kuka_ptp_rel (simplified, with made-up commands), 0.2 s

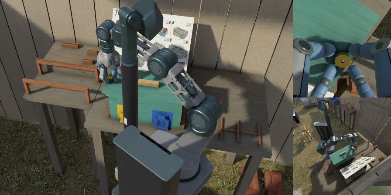R joints -8 -86 48 41 -10 91 1, 179 524 194, 0 0 -100, -23 97 0, 39, tips 0 -29 157, 29 0 157, 0 29 157, -29 0 157. Torso joints 572. Base. Camera -606 -364 1223, 54 46 -70, 66 -75 2

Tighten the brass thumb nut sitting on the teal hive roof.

PTP_REL {A1 -1.13, A2 2.66, A3 -0.35, A4 0.74, A5 -10.60, A6 -0.56, A7 -12.81}
GRIP(38.9)
